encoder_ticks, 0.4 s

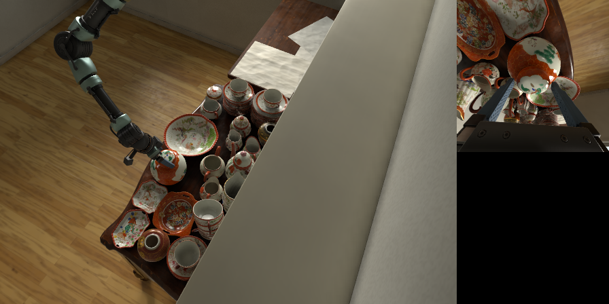R joints 135 55 -132 90 74 -56 -96, 174 -189 151, 17 35 -92, -90 44 0, 80. Torso joints 988. Camera 641 -655 1191, -22 49 -84, 89 46 4
3584,2671,543,3071,2889,1409,951,80,988

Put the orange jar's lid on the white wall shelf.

3578,2661,541,3050,2888,1417,942,80,988
